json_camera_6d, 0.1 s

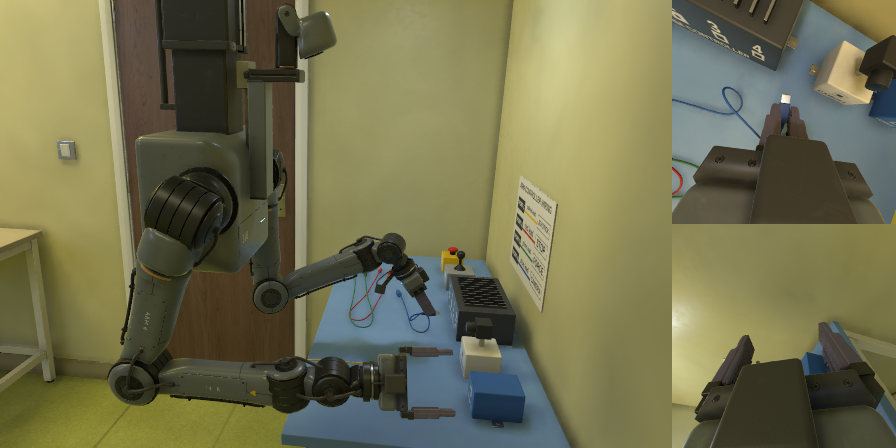R 200 287 927, 100 0 -2, 0 98 -20, 94. L 259 239 1437, 52 83 21, 10 18 -98, 14. Base. Camera 720, 2 -96 -27
{"right": {"position": [0.200, 0.287, 0.927], "rotation": [-0.023, -0.204, -0.979, -0.002, 0.979, -0.204], "gripper": 0.094}, "left": {"position": [0.259, 0.239, 1.437], "rotation": [0.848, -0.529, -0.008, 0.104, 0.181, -0.978], "gripper": 0.014}, "base": [0.000, 0.000, 0.000]}

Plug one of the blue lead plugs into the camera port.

{"right": {"position": [0.200, 0.286, 0.927], "rotation": [-0.022, -0.202, -0.979, -0.001, 0.979, -0.202], "gripper": 0.094}, "left": {"position": [0.263, 0.260, 1.396], "rotation": [0.867, -0.469, -0.170, -0.061, 0.238, -0.969], "gripper": 0.007}, "base": [0.000, 0.000, 0.000]}
